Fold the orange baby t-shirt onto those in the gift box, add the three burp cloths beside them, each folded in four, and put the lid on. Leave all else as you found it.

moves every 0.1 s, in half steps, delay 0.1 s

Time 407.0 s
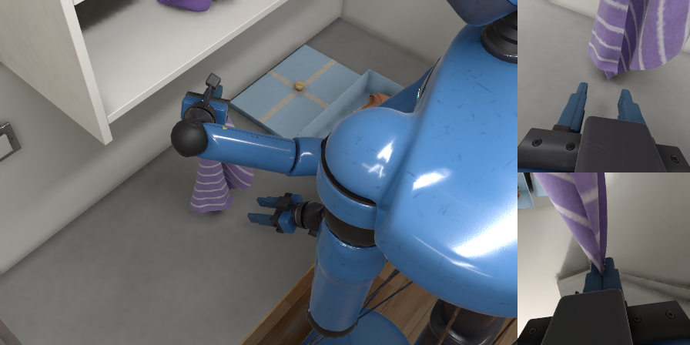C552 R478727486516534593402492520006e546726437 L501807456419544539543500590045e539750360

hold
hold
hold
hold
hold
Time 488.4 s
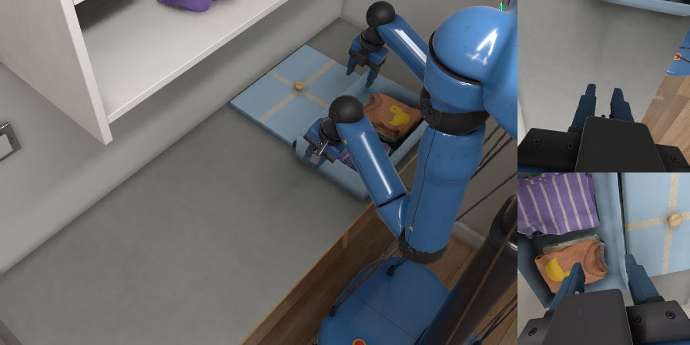C552 R574781559493600506424491564058e635748507 L535778474478596519573529439024e589749400

R449490546497500496500 L449488475503500506500
R449490546 L449488477503500506500
R451488546500502498500 L447488477503500506500
R451488546498502498500 L447486475503498506500
R451490546498500498500 L447486475503498506500
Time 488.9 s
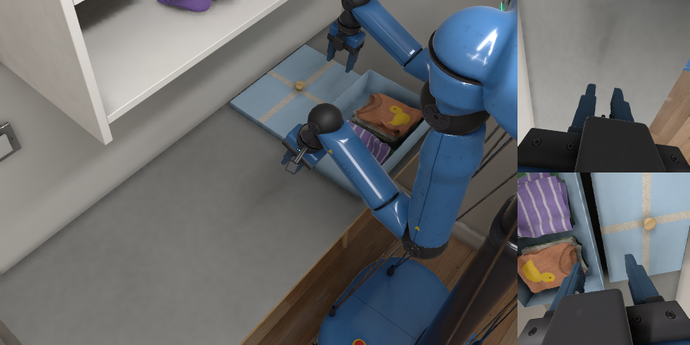C552 R561778571496600504424494565058e620741520 L521775467474594522572535440024e590750404

R451490546500500498500 L447488475503500506500
R451488546500502498500 L449488475503500504500
R451488546497502496500 L447488475503500504500
R451490546 L449488477503500506500
R455490543500500498500 L451488478503500506500
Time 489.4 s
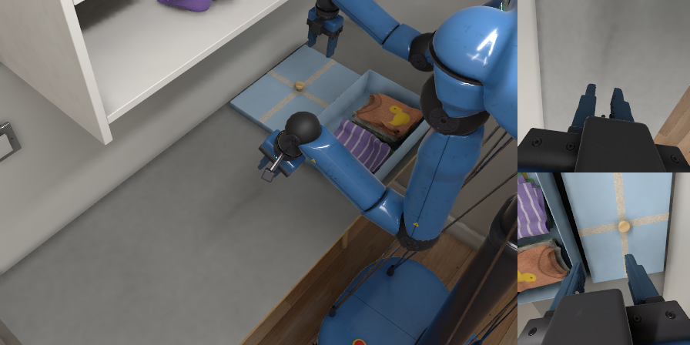C552 R547776584499600502425498566058e606729532 L506771460470592525571539441024e586750409

R462490537500500498500 L458490479503500504500
R469492530 L467492484
R478494522500500500500 L477494488502500502500
R490496510 L488494492
R496496503 L495498497500498502500
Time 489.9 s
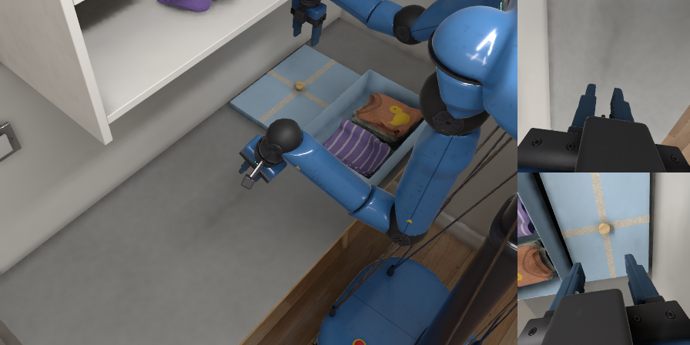C552 R538774592500600501425500566058e598718539 L496769456468591528570542442024e582750411

hold
hold
R502500500 L502498500
hold
R500502500 L500502500
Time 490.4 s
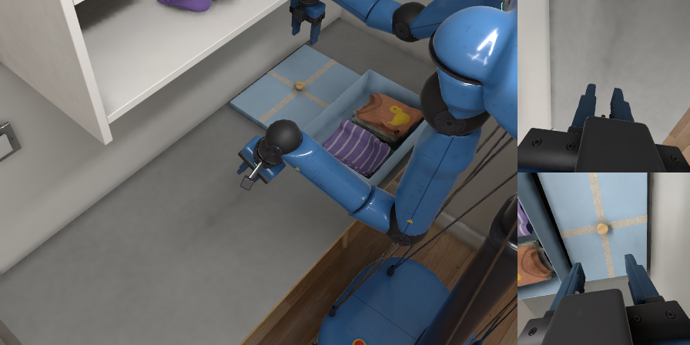C552 R538774592500600501425499566058e598718539 L496769456467590527570543443024e582750411

R500512500e498510502 L500512500e498512500
R500524500e500524502 L500524500e498526500
R500534500e500536500 L500536500e498536500
R500544500e500540500 L500544500e502540500
R500552500e500540500 L500550500e504542499
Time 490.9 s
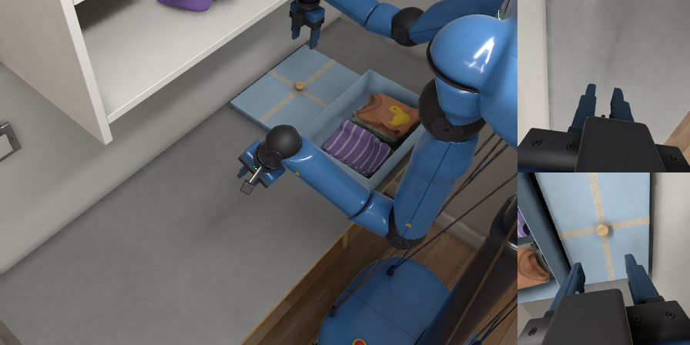C552 R538780593500600501425499566058e598725539 L496776456467590527570543443024e582757411

R500546500e500540500 L500546500e502540500
R500538500e500540500 L502540500e500540500
R502538500e500540500 L502538500e500540500
R502540500e500540500 L500540500e500540500
R500536500e500538500 L500538500e498540500
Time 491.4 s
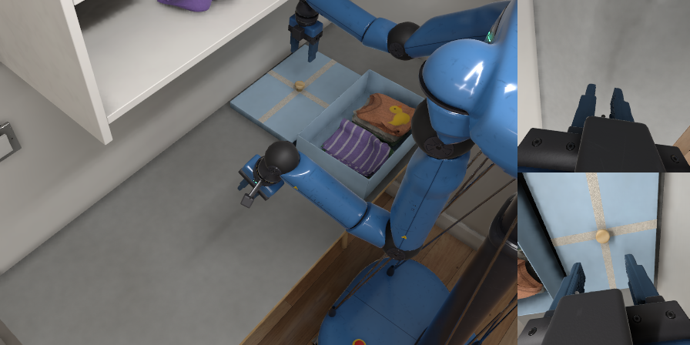C552 R538793593500600501425499566058e598736539 L496788456467590527570543443024e583768411

R500538500e500538500 L500536500e498540500
R500538500e500538500 L500538500e498540500
R500538500e500538500 L500538500e498540500
R500538498e500538500 L502538500e500540500
R500538498e500538500 L500538500e500540500
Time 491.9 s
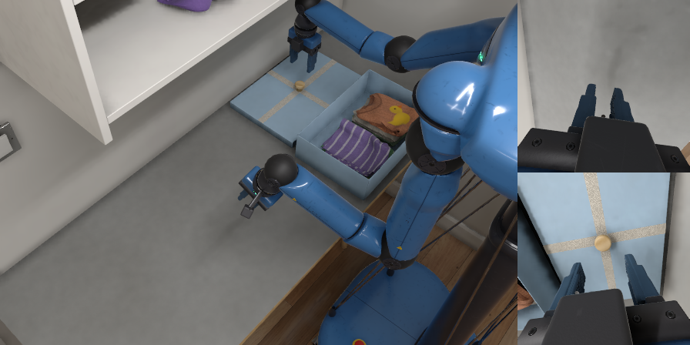C552 R538804593500600501425499566058e598747539 L496799456467590527570543443024e583779411

R500538500e500538500 L500538498e498540500
R500536500e500538502 L500536498e498540500
R502532500e500538502 L500532500e496540501
R502520500e500534502 L500522500e494534503
R500508500e500516502 Le496518503
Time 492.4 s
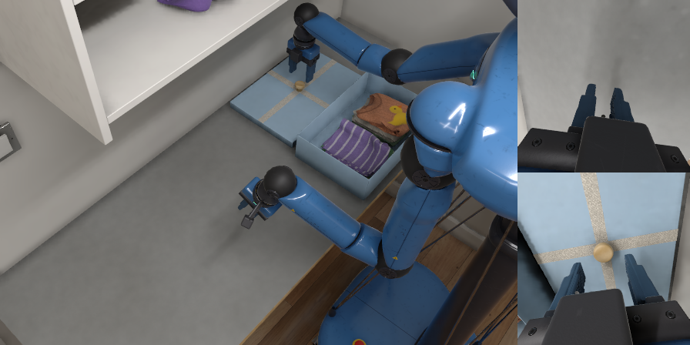C552 R538813592500600501425500566058e598756539 L496808456467590527570543443024e582788411

hold
hold
L502502500
hold
R500502500500500500490
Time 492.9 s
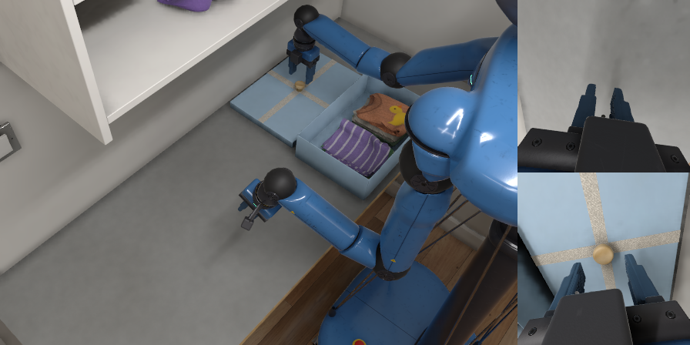C552 R538814592500600501425499566058e598758539 L496809456467590527570543443024e582790411

R500506500
R500512500498500500500
R498520498
R498526498
R498530498
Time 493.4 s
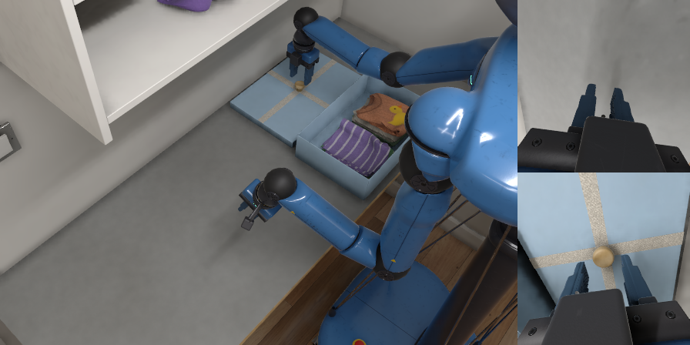C552 R538817592500600500425500566048e598758540 L496809456467590527570543443024e582790411

R498532500
R498532500
R500528500
R502522500
R502516500
